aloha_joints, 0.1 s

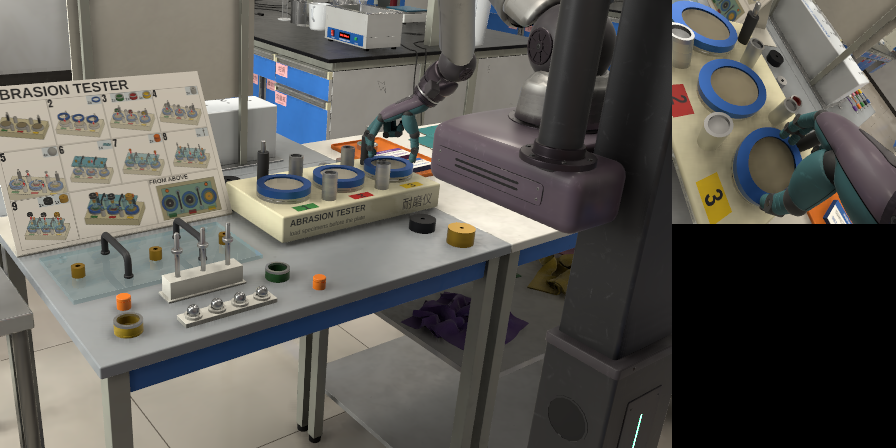R joints 11 64 -25 85 -92 -52 53, 586 -159 108, 0 0 -100, 81 58 0, 74, tips 15 2 124, 24 91 125, 6 91 125, -10 40 63, -22 39 57. Torso joints 869. Base. Camera -577 876 584, 73 -56 -39, -59 -81 6
[0.193, 1.119, -0.444, 1.492, -1.598, -0.902, 0.933, 0.77, 0.015, 0.002, 0.124, 0.024, 0.091, 0.125, 0.006, 0.091, 0.125, -0.010, 0.040, 0.063, -0.022, 0.039, 0.057, 0.869, 0.000, 0.000, 0.000]

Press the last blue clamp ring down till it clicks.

[0.188, 1.148, -0.435, 1.471, -1.582, -0.884, 0.929, 0.78, 0.015, 0.002, 0.124, 0.024, 0.091, 0.125, 0.006, 0.091, 0.125, -0.010, 0.040, 0.065, -0.021, 0.039, 0.058, 0.869, 0.000, 0.000, 0.001]
